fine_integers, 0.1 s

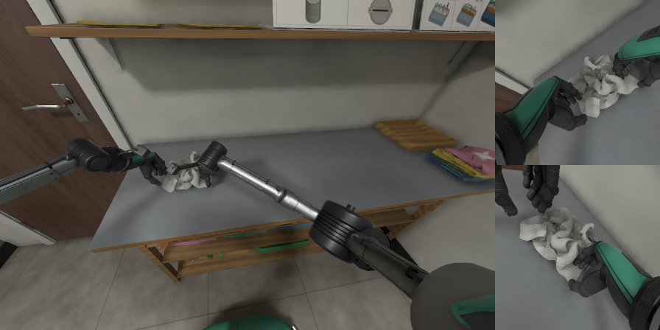R 585 67 815, 1 2 -100, 96 27 2, 31, tips 14 23 124, 21 70 125, 4 69 125, -13 70 121, -28 72 109. L 578 216 860, -1 -20 -98, -99 12 -2, 32, tips 15 -23 125, 21 -70 125, 4 -70 125, -13 -70 121, -28 -73 109. Base. Head -9 34. Camera 150 -13 1281, 73 -12 -68, -15 -99 2
58546,6669,81454,-18984,-25010,-362,3133,1420,2331,12374,2096,6990,12523,416,6939,12481,-1286,7029,12134,-2757,7186,10879,57808,21612,85952,19816,-22448,2186,3169,1498,-2347,12474,2147,-7004,12542,366,-7029,12546,-1260,-7038,12145,-2760,-7280,10875,0,0,0,-1510,5995

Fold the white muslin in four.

58573,6670,80819,-18991,-25001,-331,2764,1518,2840,12371,2096,6691,12523,416,6842,12481,-1286,6529,12134,-2757,6686,10879,57944,21608,85904,19819,-22452,2150,3212,1516,-2348,12479,2169,-7037,12587,368,-7041,12570,-1241,-7041,12142,-2752,-7287,10872,5,-2,1,-1535,5996
